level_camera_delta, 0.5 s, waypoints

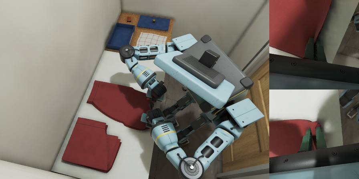R 128 1039 562, -9 96 26, 96 15 -22, 11. L 87 1040 384, -12 98 17, 96 15 -22, 5. Base. Camera 1059, 0 85 52, 100 0 0

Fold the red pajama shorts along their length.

R491478502501500500495 L492478501500500500495 B500500500
